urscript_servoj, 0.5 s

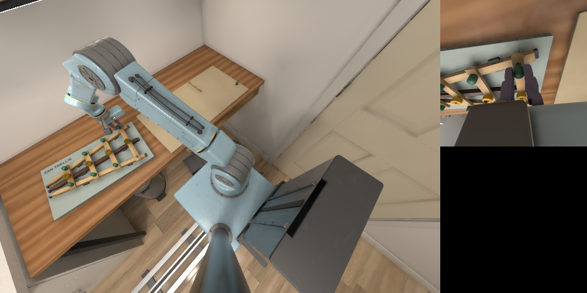R joints -14 51 9 81 -25 57 14, 628 204 942, -1 0 -100, -4 -100 0, 16. Torso joints 580. Base. Camera -17 140 1546, 30 -32 -90, -72 -69 0
servoj([-0.2512, 0.8853, 0.1610, 1.4184, -0.4306, 1.0024, 0.2383])
rq_move(200)
set_torso([0.580])
set_base([0.000, 0.000, 0.0000])

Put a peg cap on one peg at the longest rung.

servoj([-0.2524, 0.9002, 0.1590, 1.4194, -0.4272, 0.9843, 0.2459])
rq_move(255)
